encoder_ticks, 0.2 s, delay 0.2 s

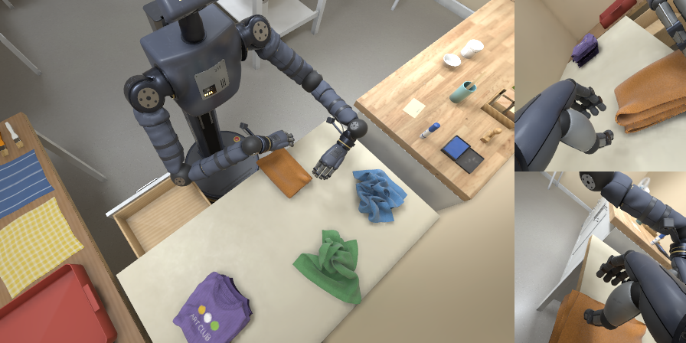R joints 29 12 -55 112 -131 66 163, 369 133 889, 4 27 -96, 11 96 27, 56, tips 15 11 125, 21 82 125, 4 82 125, -12 83 121, -27 85 109. L joints 39 34 -28 77 93 -80 -66, 565 181 892, 3 -28 -96, -13 95 -29, 33, tips 15 -23 124, 21 -71 126, 4 -71 125, -13 -72 122, -28 -74 109. Torso joints 701. Base. Camera 702 -290 1839, -29 26 -92, 63 77 2
2383,2182,1426,3326,558,2798,3905,56,15,11,125,21,82,125,4,82,125,-12,83,121,-27,85,109,2497,2439,1729,2928,3110,1142,1294,33,15,-23,124,21,-71,126,4,-71,125,-13,-72,122,-28,-74,109,701,0,0,2048

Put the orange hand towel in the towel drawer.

2275,2284,1493,3355,695,2575,3745,56,15,11,125,21,82,125,4,82,125,-12,83,121,-27,85,109,2480,2485,1749,2984,3056,1204,1417,33,15,-23,124,21,-71,126,4,-71,125,-13,-71,121,-28,-73,109,702,0,0,2048
